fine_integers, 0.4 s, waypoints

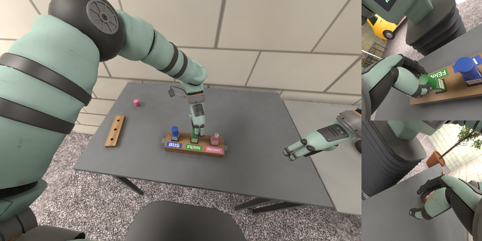R 328 -290 172, 0 1 -100, -25 97 1, 34, tips 12 16 105, 20 62 105, 5 63 105. L 418 -1 105, 0 0 -100, 92 40 0, 18, tips 12 -24 104, 20 -55 105, 5 -54 105. Base. Head 8 45. Camera 131 9 526, 61 10 -78, 14 -99 -2
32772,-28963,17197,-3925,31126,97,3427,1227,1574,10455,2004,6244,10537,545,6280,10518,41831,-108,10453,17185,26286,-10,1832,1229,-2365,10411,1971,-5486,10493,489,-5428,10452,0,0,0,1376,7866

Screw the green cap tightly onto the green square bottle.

32750,-28964,17193,-3924,31127,100,3426,1242,1578,10457,2002,6240,10539,538,6246,10512,41836,-18,10434,19287,24819,32,2234,1244,-2107,10438,2060,-5739,10504,489,-5597,10471,-1,-5,-3,1376,7863
